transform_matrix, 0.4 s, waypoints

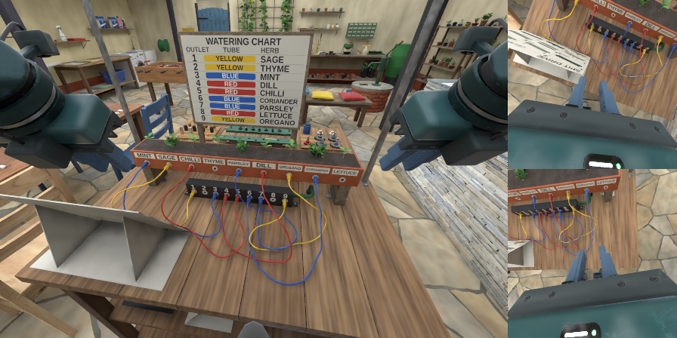R 370 -222 413, 49 0 -87, 0 -100 0, 25. L 371 218 410, 51 0 -86, -1 -100 0, 25. Base. Head 0 35. Camera 117 0 579, 82 0 -58, 0 -100 0
right matrix: 0.870 0.004 0.494 0.370 0.006 -1.000 -0.002 -0.222 0.494 0.005 -0.870 0.413; gripper: 0.025
left matrix: 0.863 -0.006 0.505 0.371 -0.006 -1.000 -0.001 0.218 0.505 -0.002 -0.863 0.410; gripper: 0.025
base: 0.000 0.000 0.000
head: -0.002 0.618

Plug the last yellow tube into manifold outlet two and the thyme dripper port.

left matrix: 0.863 -0.006 0.505 0.371 -0.006 -1.000 0.000 0.217 0.505 -0.003 -0.863 0.410
base: -0.014 -0.056 0.030
